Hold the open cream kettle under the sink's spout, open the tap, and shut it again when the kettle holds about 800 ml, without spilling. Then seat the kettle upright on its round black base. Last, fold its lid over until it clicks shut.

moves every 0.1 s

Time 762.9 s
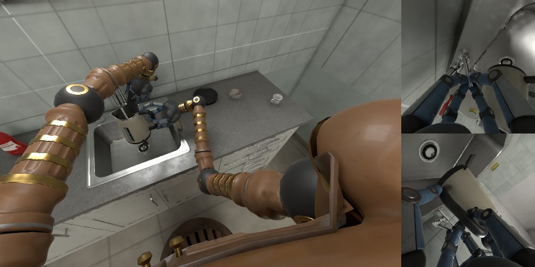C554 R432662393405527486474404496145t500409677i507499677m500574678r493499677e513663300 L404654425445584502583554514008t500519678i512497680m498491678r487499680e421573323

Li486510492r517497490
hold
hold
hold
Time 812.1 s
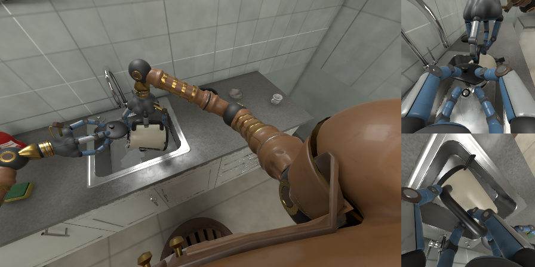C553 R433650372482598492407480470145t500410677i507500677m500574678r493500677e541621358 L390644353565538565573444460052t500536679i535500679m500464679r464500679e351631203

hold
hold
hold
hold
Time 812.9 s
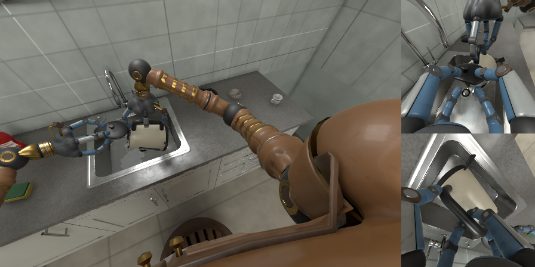C553 R433650372482598492407480470145t500410677i507500677m500574678r493500677e541621358 L390644353565538565573444460052t500536679i535500679m500464679r464500679e351631203

hold
hold
hold
hold
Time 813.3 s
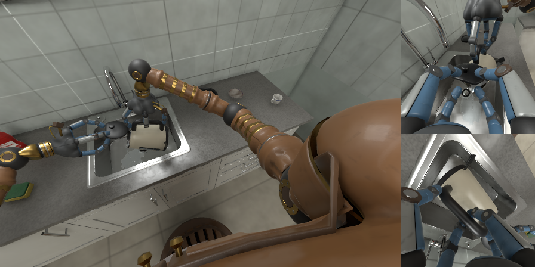C553 R433650372482598492407480470145t500410677i507500677m500574678r493500677e541621358 L390644353565538565573444460052t500536679i535500679m500464679r464500679e351631203

hold
R505493500499500503500e507498502 L505493500500500502500
R507492501499500505500e515498502 L508488501499500505500
R510491502498500506500e518499502 L510485502498500506500
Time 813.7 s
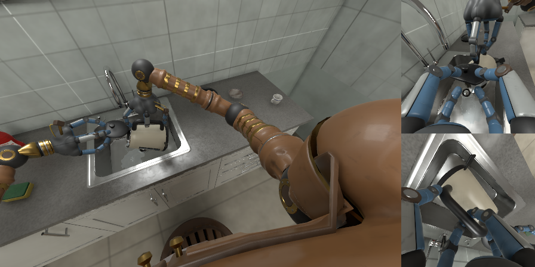C553 R434650372478597491408476470145t500410677i507500677m500574678r493500677e545621358 L392642353564541565575447460052t500536679i535500679m500464679r464500679e349628204

R510491502497500507500e518500501 L511484502498500507500
R510493502497500508500e518505498 L512483502498500508500
R510493502497500508500e517509495 L513482502497500508500
R511493502497500509500e517513493 L514482503497500508500
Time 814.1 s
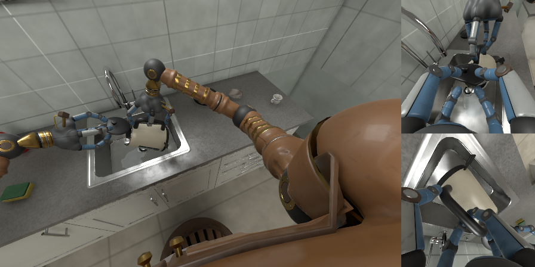C553 R437649373467594488411465471145t500410677i507500677m500574678r493500677e553624357 L396635354559551563580454462052t500536679i535500679m500464679r464500679e342617207

R511492502497500510500e517514491 L514481503497500509500
R511493502496500510500e517515490 L516481503497500510500
R511493503496500510500e516516488 L517481504497500510500
R512495503496500511500e516517486 L518481504497500510500
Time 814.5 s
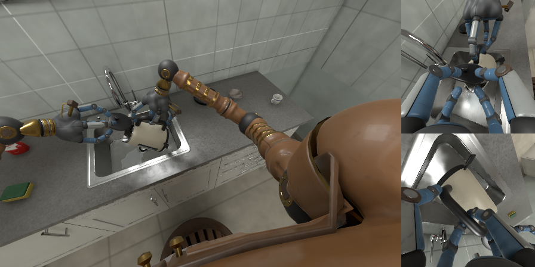C553 R440648375455588483416452473145t500409677i507500677m500574678r493500677e560631352 L402628356551561560586464464052t500536679i535500679m500464679r464500679e335602215

R512495502496500512500e516518485 L518481505497500510500
R512495502496500512500e515518484 L519482504497500510500
R511495502496500512500e513518483 L519483505497500511500
R511496502496500512500 L520484505497500511500
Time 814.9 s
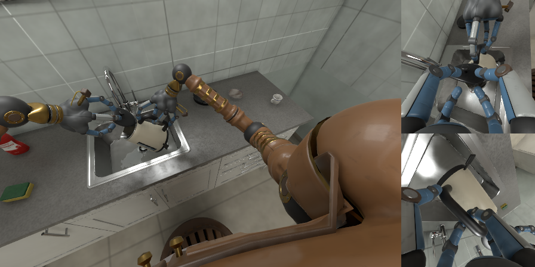C553 R444648376442579479425438476145t500409677i507500677m500574678r493500677e567639345 L409621359540572557591477466052t500536679i535500679m500464679r464500679e332586227

R511497502496500512500e505524478 L521484505497500511500
R510497502496500513500e503524476 L521485505496500511500
R509498501495500513500e504521478 L521486505496500511500
R509498501495500513500e505518479 L520487505497500510500
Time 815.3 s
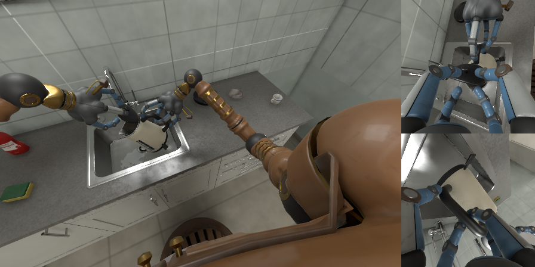C554 R447649377431568476436426479145t500409677i507500677m500574678r493500677e569648335 L417615361527580553594490467052t500536679i535500679m500464679r464500679e333569242

R509498501495500513500e504517480 L520488505497500510500
R508498501496500513500e503515480 L520489505496500510500
R507499500496500513500e501515481 L520490505496500510500
R506499500495500513500e500514482 L519491504497500510500
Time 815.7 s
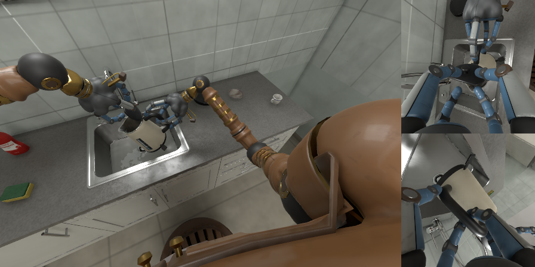C554 R449650377421556473447417483145t500409677i507500677m500574678r493500677e570654328 L424611364515586549594503467052t500536679i535500679m500464679r464500679e339556257

R506499500495500513500e499513483 L518493504497500510500
R505498499496500513500e498511484 L517493504497500509500
R505499499496500512500e497511485 L517494503498500508500
R504499500496500511500e497509486 L515495503498500508500
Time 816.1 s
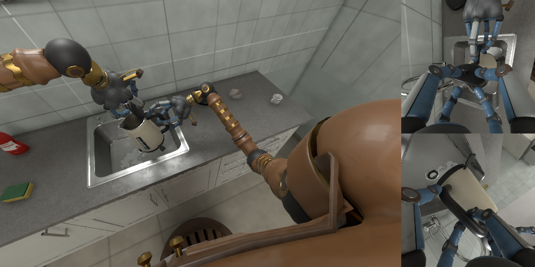C554 R450650378415544471459410487145t500409677i507499677m500574678r493499677e569659321 L431609366503589545593514467052t500536679i535500679m500464679r464500679e347545270

R503498499496500511500e497508488 L513496502497500507500
R503498499496500512500 L512496502498500506500
R503498499496500512500 L511497502498500506500
R502497498 L507498500
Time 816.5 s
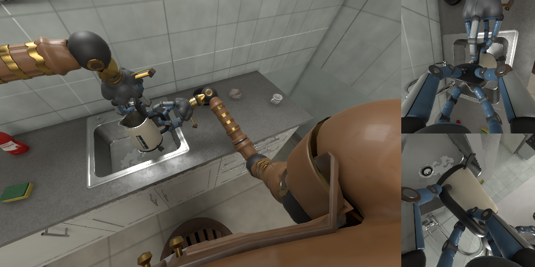C554 R451651378411535470467406489145t500408677i507499677m500573678r493499677e568662317 L435608367495590543592521466052t500536679i535500679m500464679r464500679e354539279

hold
hold
R500496497498499506500
R500496498498499507500
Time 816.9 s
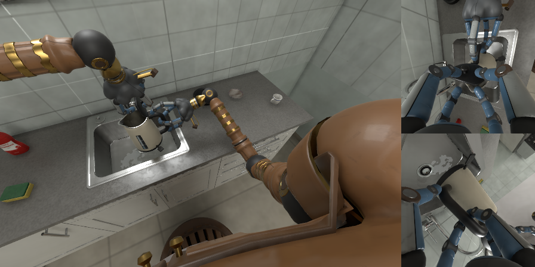C554 R451651378410532469469405490145t500408677i507499677m500573678r493499677e568662316 L436607368493591542591523466052t500536679i535500679m500464679r464500679e355538280

R501495498498500507500
R501495498
R501496498498500506500
hold
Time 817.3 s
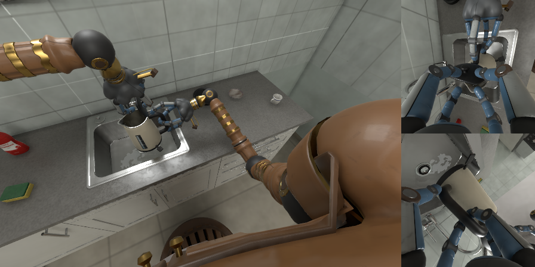C554 R451651378410531469471405490145t500408677i507499677m500573678r493499677e568663316 L436607367493591542591523466052t500536679i535500679m500464679r464500679e355538280

R501495498498500506500 L500498498
L499498498
hold
hold
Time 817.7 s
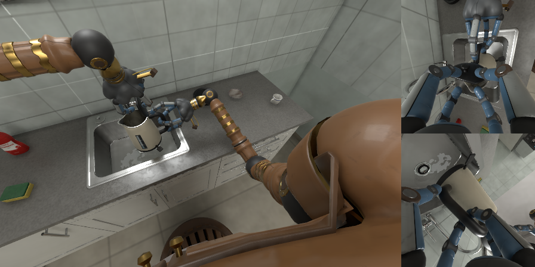C554 R451651378410530469472405490145t500408677i507499677m500573678r493499677e568663315 L436607367493591542591523466052t500536679i535500679m500464679r464500679e355538279

hold
L499492498
R501496498498500506500 L498484497
L496474496
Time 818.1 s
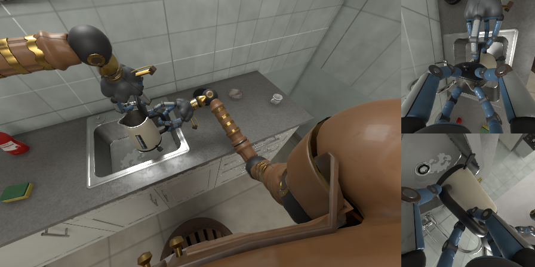C554 R451651378410530469472404491145t500408677i507499677m500573678r493499677e568663315 L436604367493591542591523466052t500536679i535500679m500464679r464500679e355537278

L494467496
L493461496e499488492
L492460494
R504493500498501505500 L484466487
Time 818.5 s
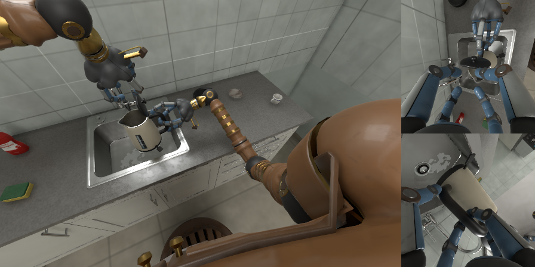C554 R451651378409529469472404491145t500408677i507499677m500573678r493499677e568663315 L432588366493591542591523466052t500536679i535500679m500464679r464500679e354530274

R508490500498502506500 L476474479
R513487501498503507500 L473483476
R517485503497504508500 L475489477
R522485507497505508500 L481492483
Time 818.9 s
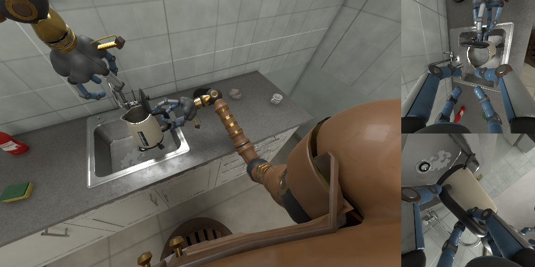C554 R455648379408528473473404492145t500408677i507499677m500573678r493499677e569664312 L423580358493590542591523466052t500536679i535500679m500464679r464500679e347528261

R524487511498506507500 L489495489
R527489517498508506500e510500496 L496498494
R530491521498510505500e511499496
R534491525498512505500e507501494
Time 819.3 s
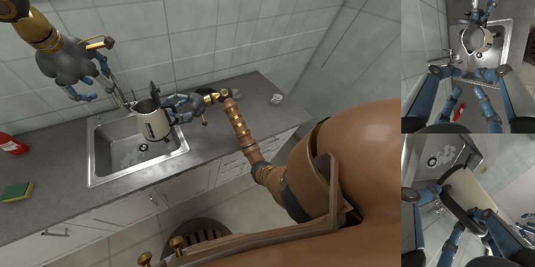C554 R467644388405526485474404497145t500408677i507499677m500573678r493499677e574665310 L418579355493591542591523466052t500536679i535500679m500464679r464500679e345528257

R536491525498512506500e505502493
R537492526499512506500e505502494
R537492526499512505500e505501495
R536492527500513505500e504501496
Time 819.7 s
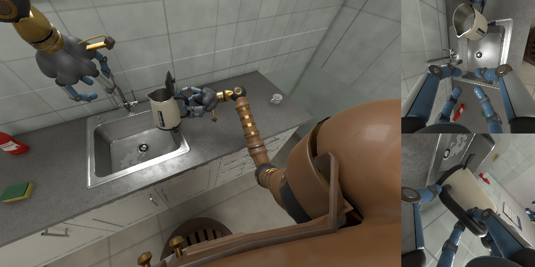C554 R483643401404527502473404503145t500408677i507499677m500573678r493499677e578665307 L418579355493591542591523466052t500536679i535500679m500464679r464500679e345528257

R536493528500513506500e504501496
R536493528500514506500e503501497
R535493528500514505500e503500497
R534493529500515506500e502500497
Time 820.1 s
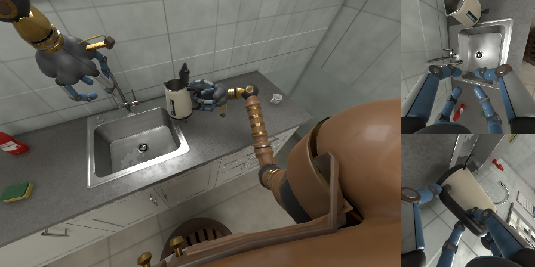C554 R499641415406527521474404509145t500408677i507499677m500573678r493499677e581665305 L418579355493591542591523466052t500536679i535500679m500464679r464500679e345528257

R533494530501515506500e501501498
R533494530501516505500e500501498
R533493531501517505500e500501498
R532493531502517505500e499501499
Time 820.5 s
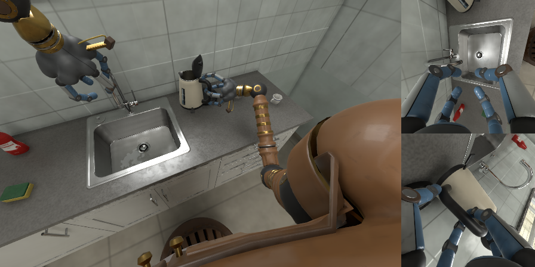C554 R514641430414528542477404516145t500408677i507499677m500573678r493499677e583664305 L418579355493591542591523466052t500536679i535500679m500464679r464500679e345528257

R530493530502517505500
R527493527502516505500 L499498497
R523494524503514505500
R519497519503511505500
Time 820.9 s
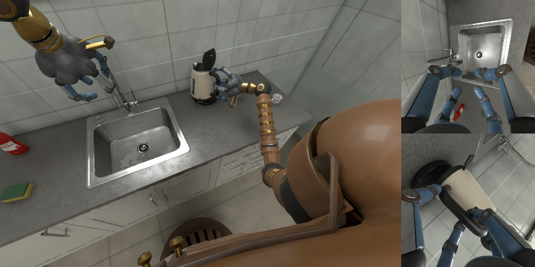C554 R527641444426529561481404522145t500408677i507499677m499573678r493499677e583664306 L418579355493591542591523466052t500536679i535500679m500464679r464500679e344528256

R514501513503508504500
R506504505
R500504499504502504500
R498501497
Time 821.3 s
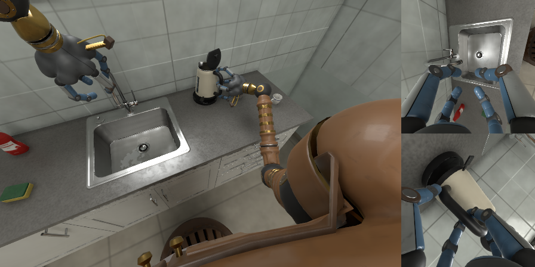C554 R532644448430529566482404524145t500408677i507499677m499573678r494499677e582664305 L417579355493591542591523466052t500536679i535500679m500464679r464500679e344528256

hold
hold
R499494497506500504500
R500494497507500504500
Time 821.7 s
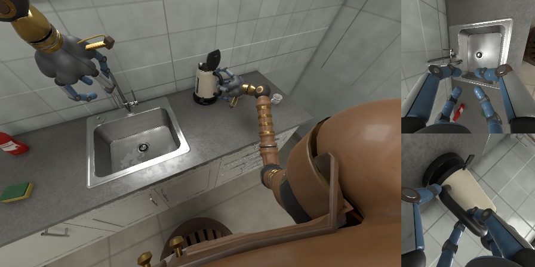C554 R531645448431529566482404524145t500408677i507499677m499573678r494499677e582665305 L417579355493591542591523466052t500536679i535500679m500464679r464500679e345528256

R499494497507499504500
hold
R499495498506500504500
hold
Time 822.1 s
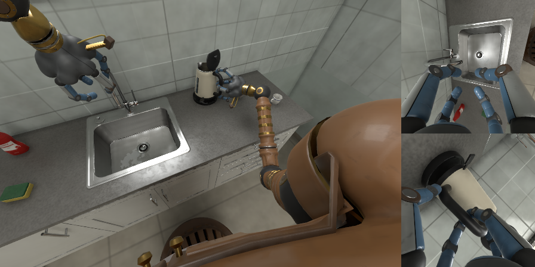C554 R531645448431527567482404520145t500408677i507499677m500573678r493499677e582665304 L418579355493591542591523466052t500536679i535500679m500464679r464500679e344528256

R499494497
hold
hold
R498494496
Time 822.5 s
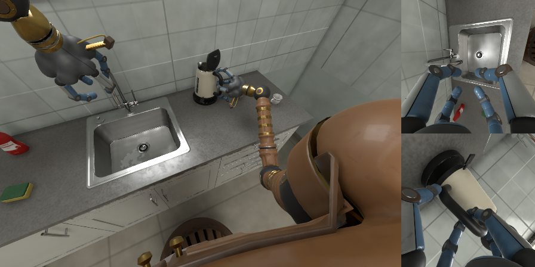C554 R531645448431526567482404520145t500408677i507499677m500573678r493499677e581665304 L418579355493591542591523466052t500536679i535500679m500464679r464500679e344528256

R497493496 L499499497
R496493496 L498499497
hold
L499499497
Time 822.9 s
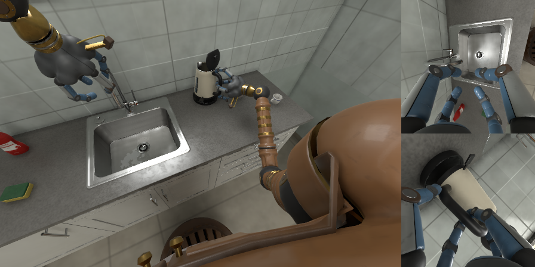C554 R530645448431526567482404520145t500408677i507499677m500573678r493499677e581665304 L417579355493591542591523466052t500536679i535500679m500464679r464500679e344528256

hold
R500494497505500504500
R500496497
R500501496505500504500
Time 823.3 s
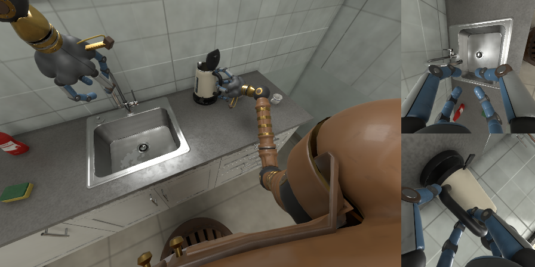C554 R531645448431526568482403519145t500408677i507499677m500573678r493499677e581666303 L417579355493591542591523466052t500536679i535500679m500464679r464500679e344528256

R500504495
R500504496505499504500
R500502497
R500502497
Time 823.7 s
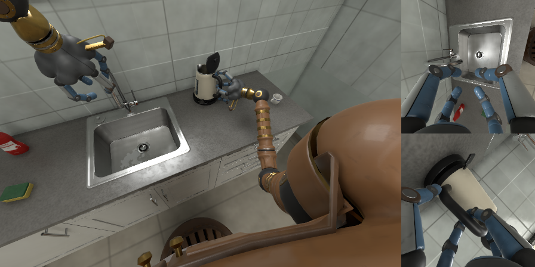C554 R531649448431526567482403518145t500408677i507499677m500573678r493499677e580667302 L417579355493591542591523466052t500536679i535500679m500464679r464500679e344528256

R499501497504500504500
R498501498503501503500
R498499498
hold
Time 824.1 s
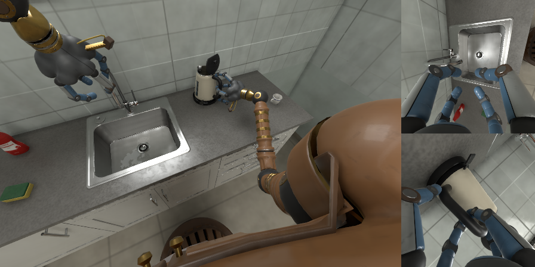C554 R531651448431526568482403518145t500408677i507499677m500573678r494499677e579667301 L417579355493591542591523466052t500536679i535500679m500464679r464500679e344528256

hold
hold
R498500498499500499500t500525501i477501484m500473497r523501484
Rt500502500i498500499m500497500r502500499
